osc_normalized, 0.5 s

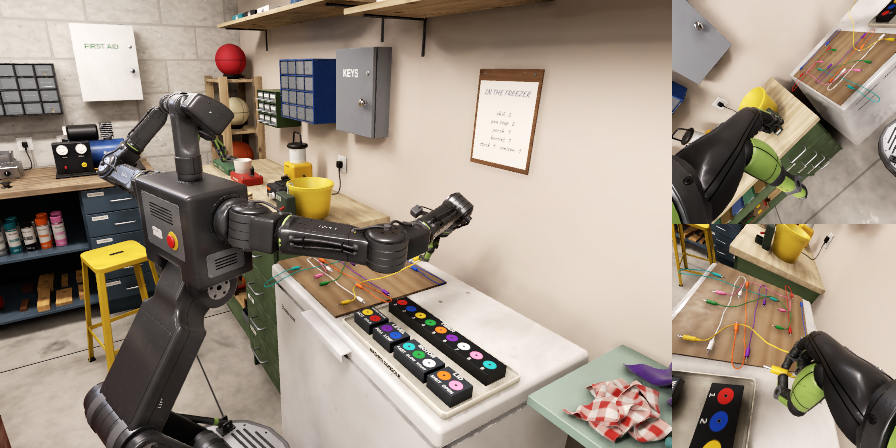R 500 -396 153, -14 10 -99, 58 81 -1, 1, tips 18 34 106, 19 55 108, 6 45 63, -10 43 56, -22 41 51. L 300 399 367, -1 0 -100, -87 49 1, 96, tips 15 12 123, 21 -106 124, 4 -106 125, -13 -107 122, -28 -104 102. Base. Camera -507 -1006 686, 68 64 -34, 69 -73 0

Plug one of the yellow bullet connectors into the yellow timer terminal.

[0.005, 0.010, 0.001, 0.000, 0.000, 0.000, 1.00, 0.000, 0.000, 0.000, 0.000, 0.000, 0.000, 0.000, 0.000, 0.000, 0.000, 0.000, 0.000, 0.000, 0.000, 0.000, 0.006, 0.012, -0.005, -0.004, 0.000, 0.000, -1.00, 0.000, 0.000, 0.000, 0.000, 0.000, 0.000, 0.000, 0.000, 0.000, 0.000, 0.000, 0.000, 0.000, 0.000, 0.000, 0.178, 0.420, -0.391]
